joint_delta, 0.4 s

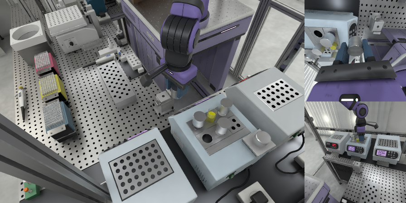R joints 20 32 -24 106 17 46 23, 691 -440 276, 0 -1 -100, -97 -24 0, 37. Camera 1002 -642 719, -55 20 -81, 45 89 -8

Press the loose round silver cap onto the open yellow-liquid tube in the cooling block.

R414528482451523531671490
